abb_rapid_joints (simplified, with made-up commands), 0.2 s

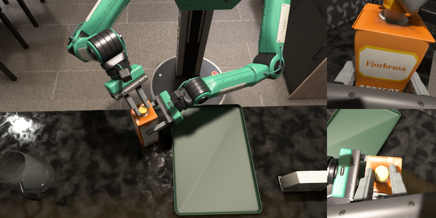R joints 43 41 -18 113 -116 95 0, 620 -260 249, 47 39 -79, 64 -77 0, 26. L joints 46 1 -60 85 -138 35 -1, 624 -258 144, 41 -86 -30, -90 -43 -1, 68. Torso joints 664. Camera 943 -197 867, -46 0 -89, 2 100 -1
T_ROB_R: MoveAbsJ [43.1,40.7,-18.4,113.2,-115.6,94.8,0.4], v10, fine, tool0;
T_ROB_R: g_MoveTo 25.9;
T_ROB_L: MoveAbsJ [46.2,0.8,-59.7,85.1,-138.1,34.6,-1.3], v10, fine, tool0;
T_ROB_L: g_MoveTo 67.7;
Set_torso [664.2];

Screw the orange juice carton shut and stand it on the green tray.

T_ROB_R: MoveAbsJ [42.6,40.8,-18.4,113.4,-115.8,94.4,0.4], v20, fine, tool0;
T_ROB_R: g_MoveTo 0.0;
T_ROB_L: MoveAbsJ [46.2,0.8,-59.7,85.2,-138.0,34.7,-1.3], v10, fine, tool0;
T_ROB_L: g_MoveTo 62.2;
